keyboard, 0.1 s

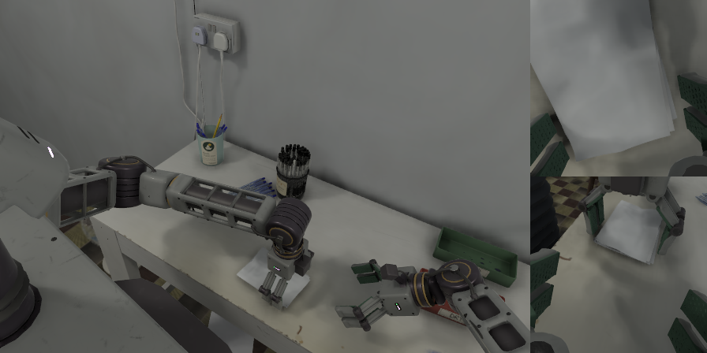R 208 702 468, -73 61 32, 44 6 90, 112. L 81 754 531, 7 99 10, 58 -12 80, 112. Camera 770, 2 63 78, 100 -4 0

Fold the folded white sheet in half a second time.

L> r2 w1 k1 j1
